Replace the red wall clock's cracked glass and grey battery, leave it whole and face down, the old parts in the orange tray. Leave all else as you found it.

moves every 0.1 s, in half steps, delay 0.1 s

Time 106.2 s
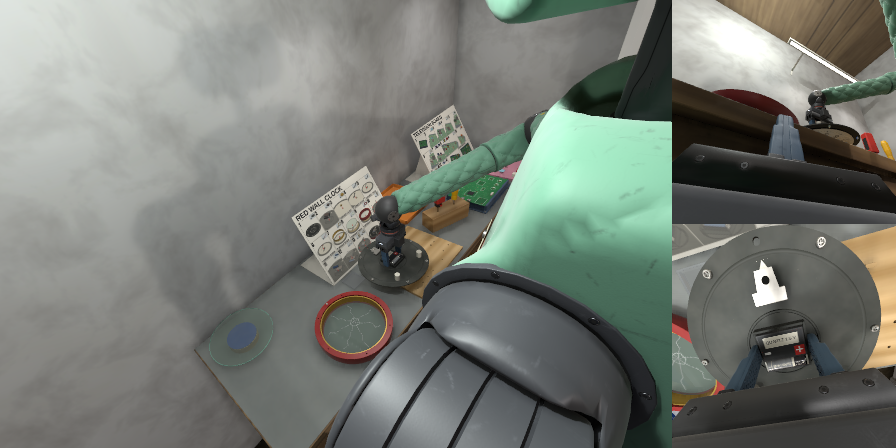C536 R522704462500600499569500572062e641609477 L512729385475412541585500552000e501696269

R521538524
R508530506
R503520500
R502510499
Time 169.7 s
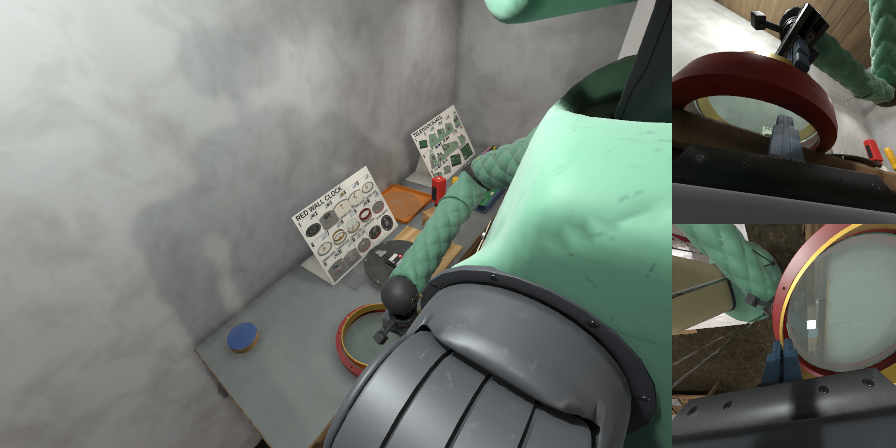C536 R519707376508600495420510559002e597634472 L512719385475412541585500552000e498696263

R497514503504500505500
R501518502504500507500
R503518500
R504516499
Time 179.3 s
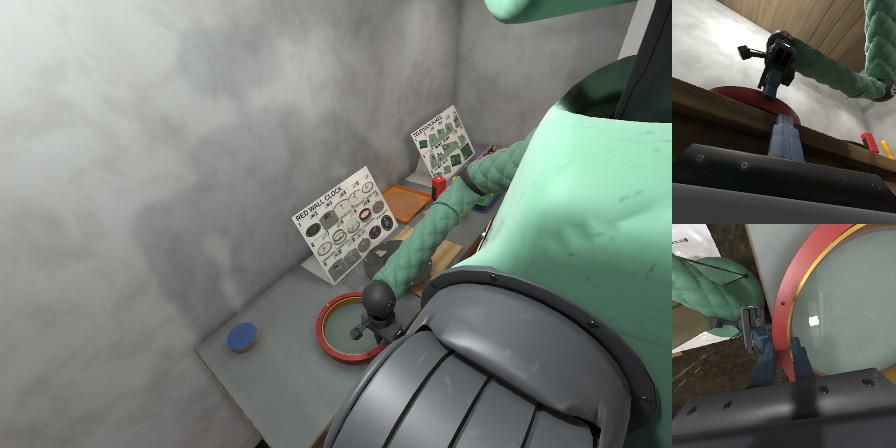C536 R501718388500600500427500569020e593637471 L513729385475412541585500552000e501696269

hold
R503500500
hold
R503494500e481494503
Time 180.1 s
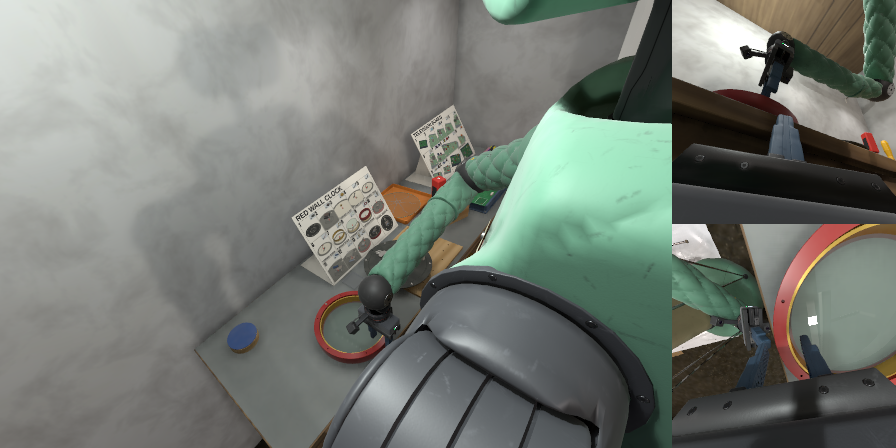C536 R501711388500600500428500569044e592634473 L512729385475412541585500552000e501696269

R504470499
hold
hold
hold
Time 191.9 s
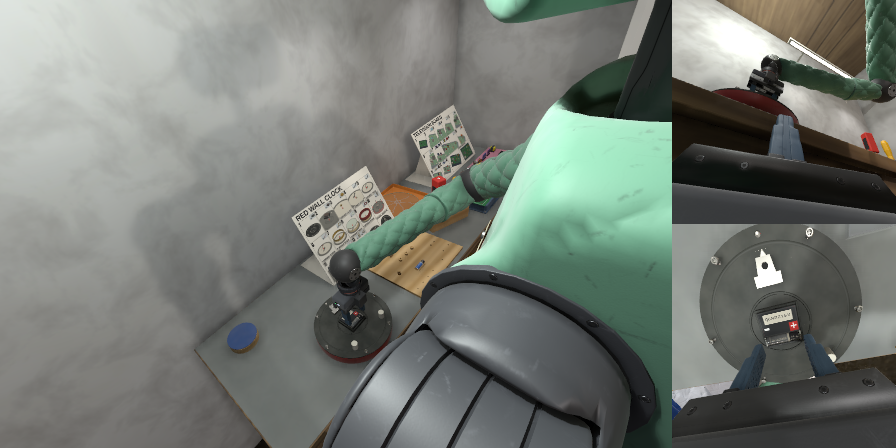C536 R483703405500600500567500574054e593640469 L512729385475412541585500552000e501696269

hold
hold
hold
R502498499
hold
R503498500
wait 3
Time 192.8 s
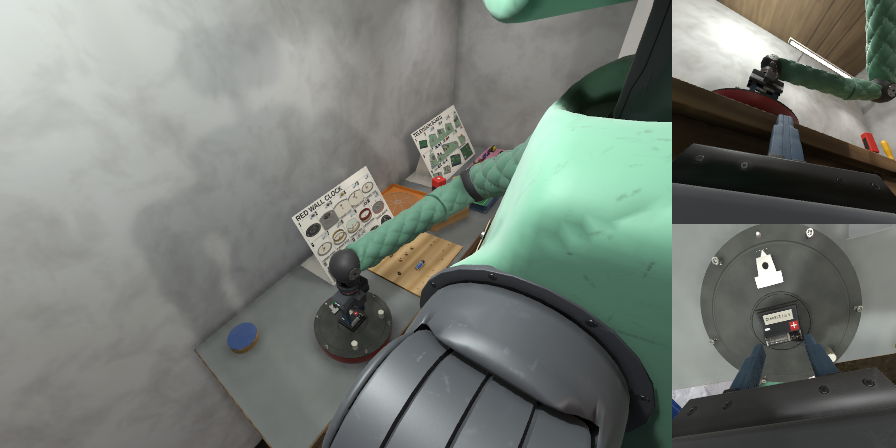C536 R483703405500600500567500574054e593640469 L513729385475412541585500552000e501696269

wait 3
R502514499499500498500
R502526499
R503526500
R501518502
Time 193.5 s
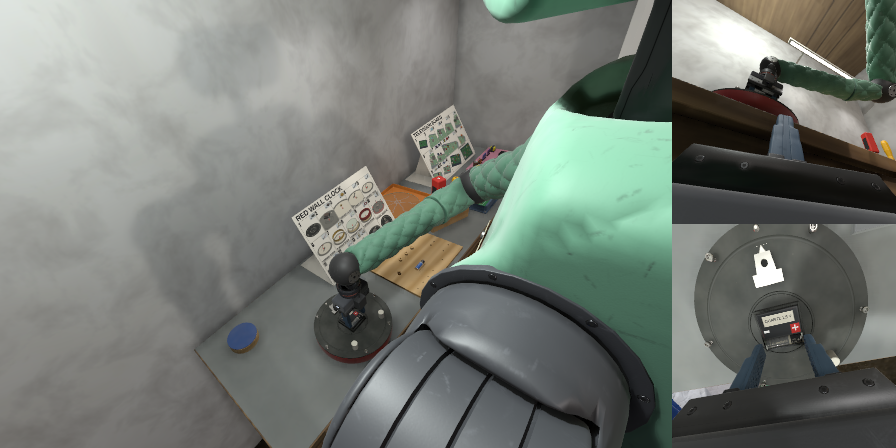C536 R483707405501600500567500574054e593642468 L512729385475412541585500552000e501696269

hold
R503502500
R503500500500500500460
R503500500500500500460
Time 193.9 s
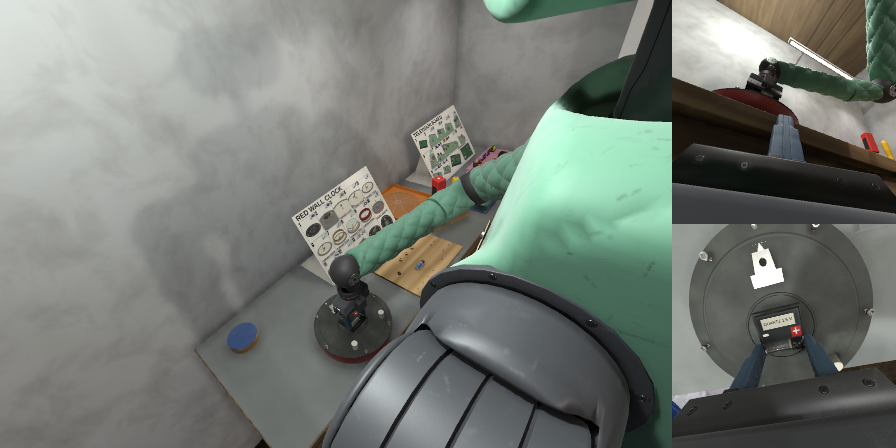C536 R483709405501600500567500574054e593642467 L513729385475412541585500552000e501696269

R503498500500500500460
R503500500500500500490
R503498500500500500490
R503492500500500500490
R503484500e481492506
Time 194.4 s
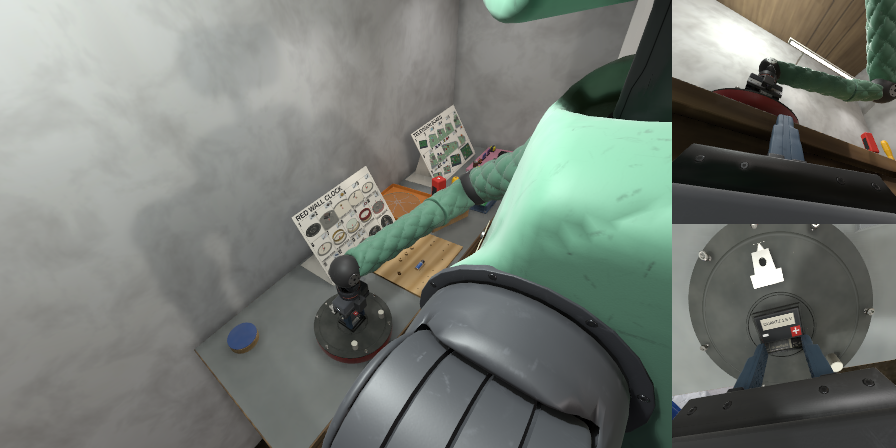C536 R483708405501600500567500574048e593642467 L512729385475412541585500552000e501696269

R503470500
R503458500
R502458499
R503462500
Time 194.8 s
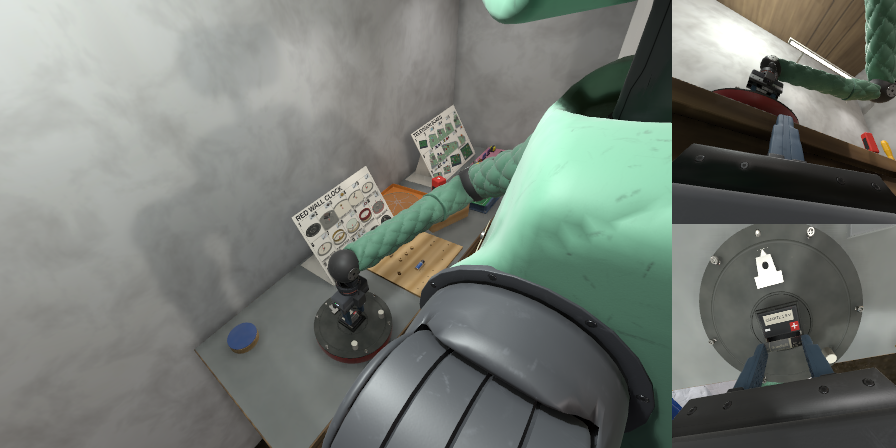C536 R483702405501600500567500574048e593639469 L512729385475412541585500552000e501696269

R503478500
R503494500
hold
hold
R507468508
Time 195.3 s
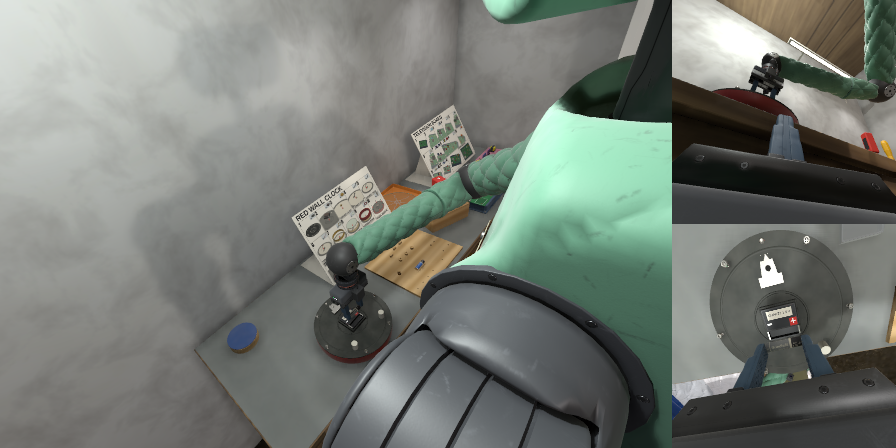C536 R483697405501600500567500574048e592638470 L513729385475412541585500552000e501696269

R514442522
R533448559e533454529
R554474593500500500500e569444533
R562488611e583444529
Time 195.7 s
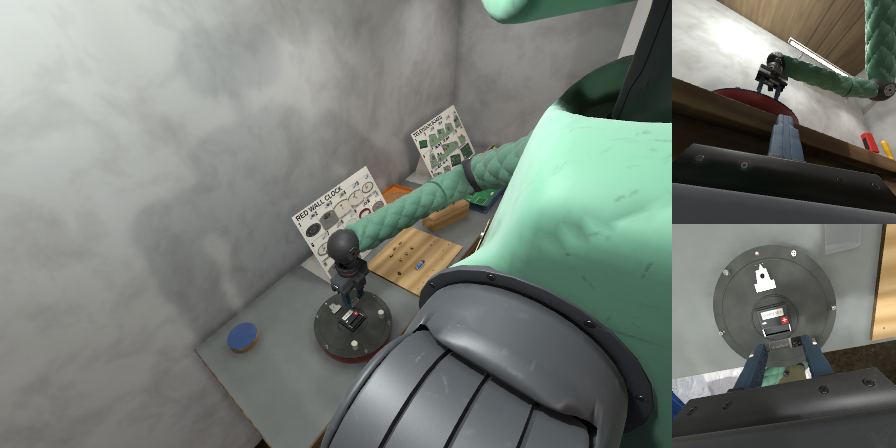C536 R488688414501600500567500574048e603628476 L512729385475412541585500552000e501696270

R561496614e582448521
R561500614e577448515
R560500612e573450511
R559500611e565454507
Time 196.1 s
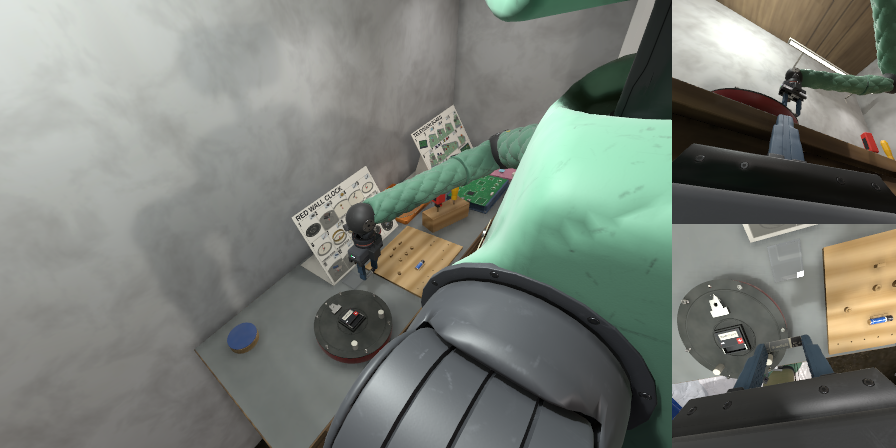C536 R500687436501600500567500574048e619619479 L513729385475412541585500552000e501696269

R560500612e561454506
R561500614e557456501
R563500612e550458499
R562500611
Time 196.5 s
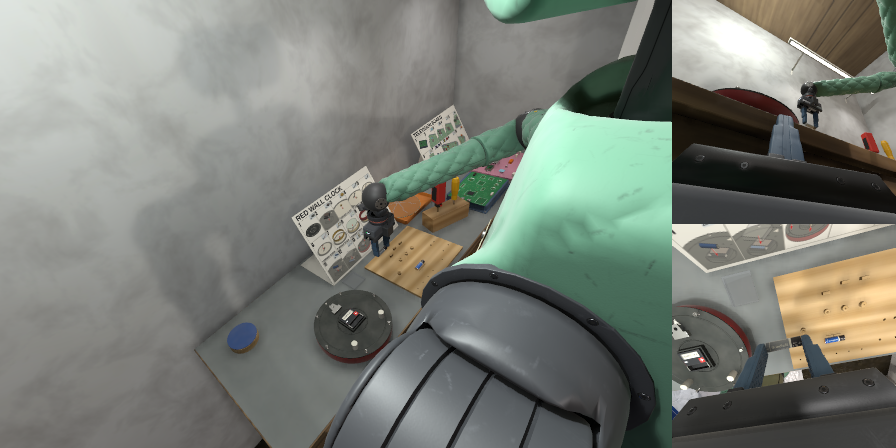C536 R515687463501600499567500574048e640603479 L512729385475412541585500552000e501696269

R559500611501502502500
R561500614
R561500614
R560498609
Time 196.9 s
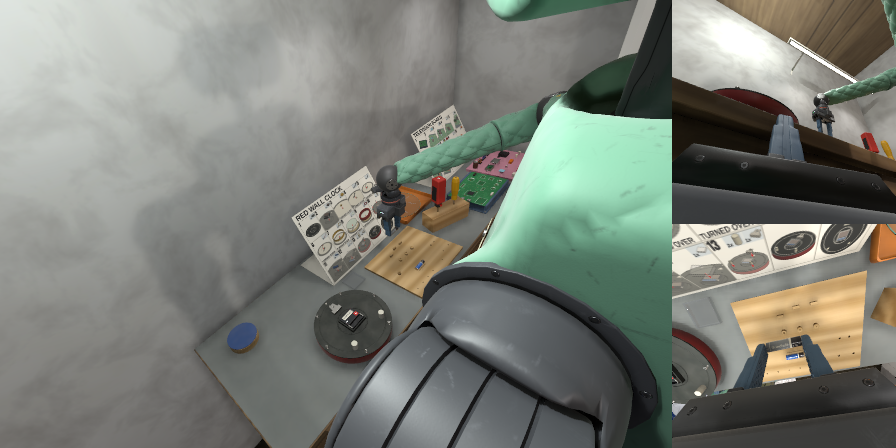C536 R528687488500600500568500573048e651595477 L512729385475412541585500552000e501696269

R563498612
R560500612
R559500611e495492504
R562500611e490494506
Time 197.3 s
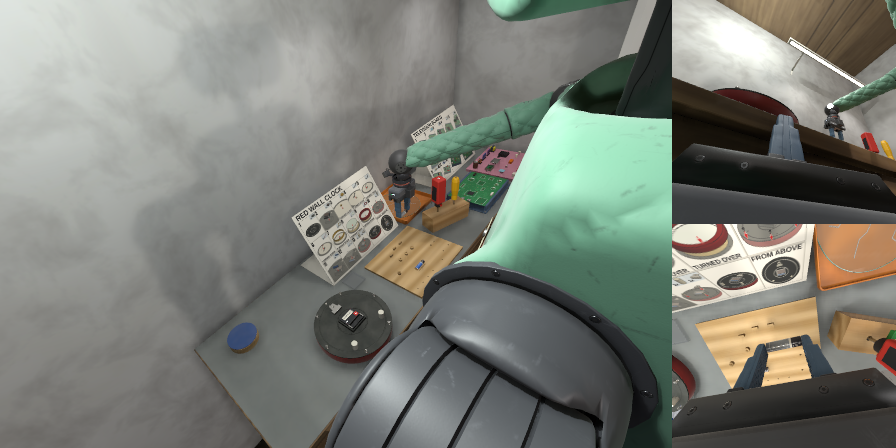C536 R541687512500600499568500573048e657589475 L513729385475412541585500552000e501696269

R563498612502502499500
R562500611
R560500612
R560502612
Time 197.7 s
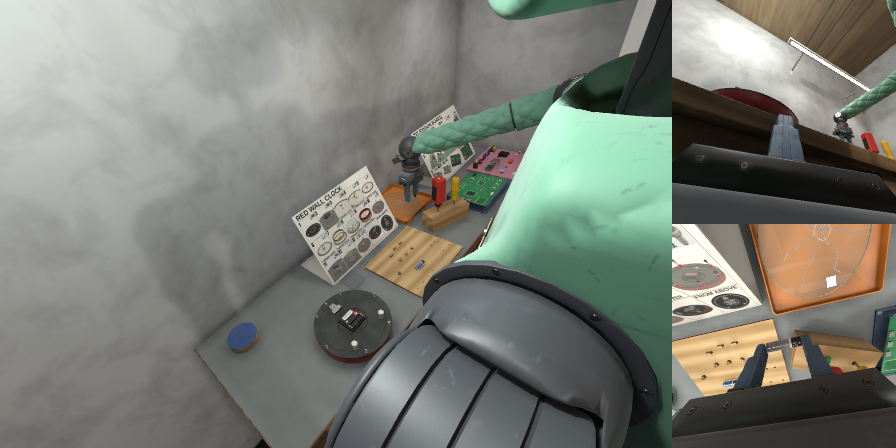C536 R553687533500600500568500573048e658587475 L513729385475412541585500552000e501696269

R559504608
R562512611e453526517
R558528603e442536519
R539560572e435550517
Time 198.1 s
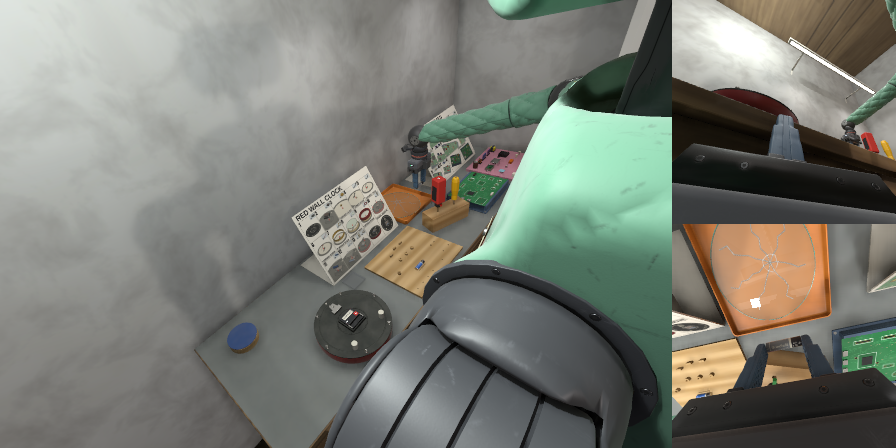C536 R566688558500600499569500573048e655589477 L512729385475412541585500552000e501696269

R521588537e435560511
R509584513e441556509
R504562502e451546505
R503532497e461528507
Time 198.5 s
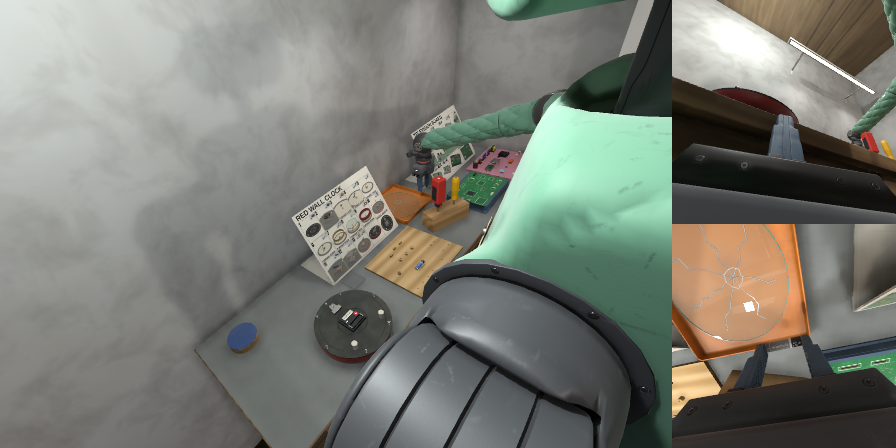C536 R572704569500600499569500573048e647597478 L512729385475412541585500552000e501696269

R500510494e467520508
hold
R500500497
hold
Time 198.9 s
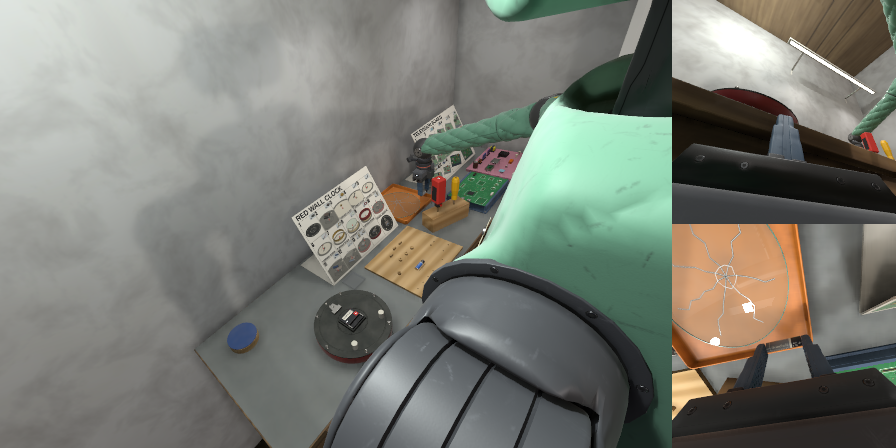C536 R572708569501600500569500573048e646599478 L513729385475412541585500552000e501696269

hold
R503502500
R503504500
hold
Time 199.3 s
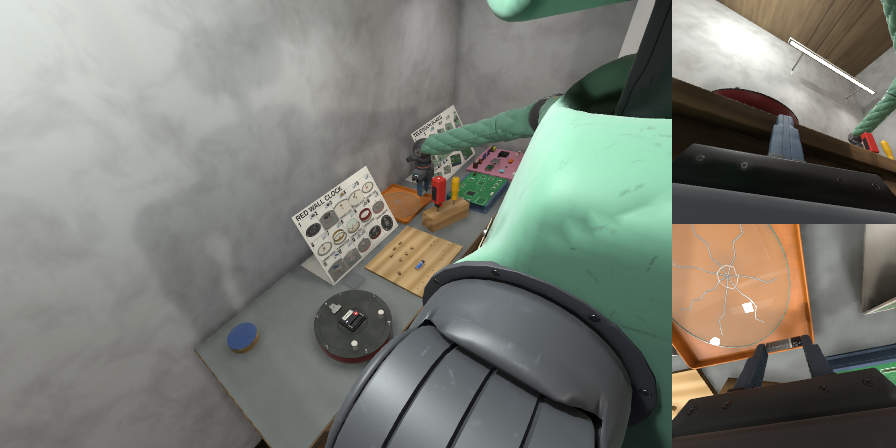C536 R572708569501600500568500573048e645599478 L512729385475412541585500552000e501696269

R503500500
hold
hold
hold
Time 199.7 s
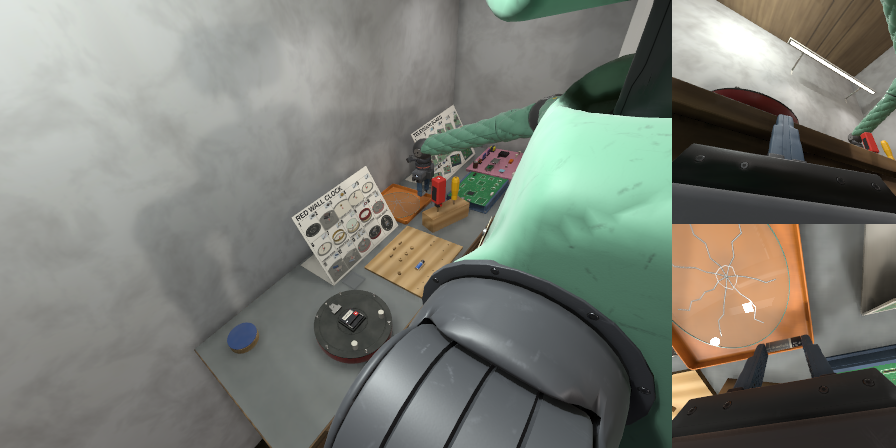C536 R572708569501600500569500573048e646599478 L513729385475412541585500552000e501696269

hold
hold
R504520499
R504538499500502503500
R503542500
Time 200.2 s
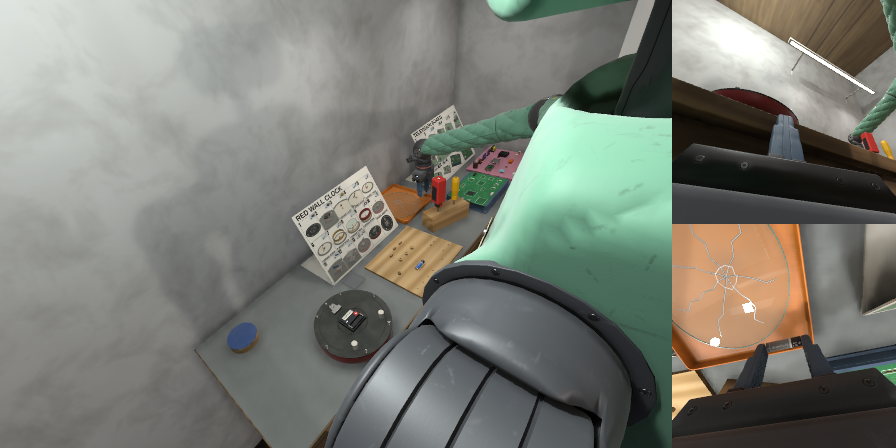C536 R572710569501600500569500573048e645600478 L513729385475412541585500552000e501696269

R503536500500500500500
R503526497
R503518497
hold
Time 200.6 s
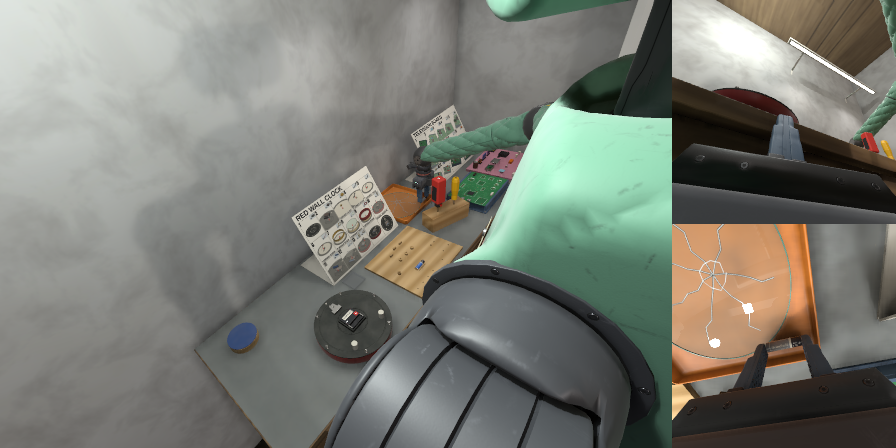C536 R572718569500600500569500572048e642604478 L512729385475412541585500552000e501696269

R503502500
hold
hold
R502502499500500500514
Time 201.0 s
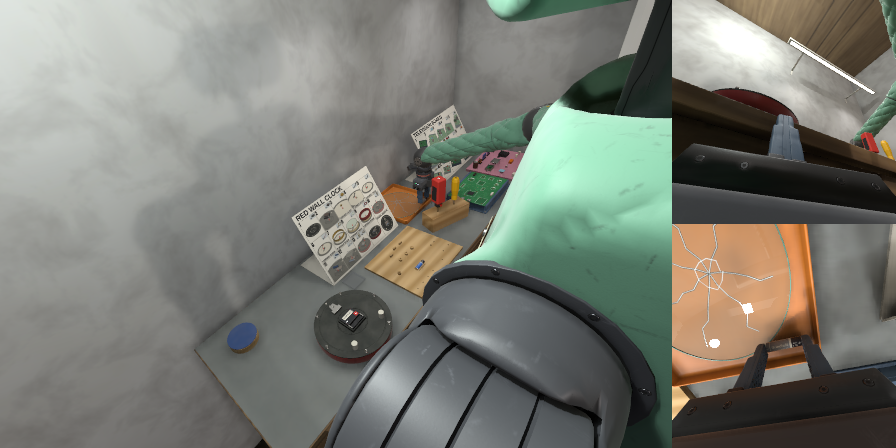C536 R572718569500600500569500572048e642605478 L513729385475412541585500552000e501696269

R502502499500500500508
hold
R503500500
hold
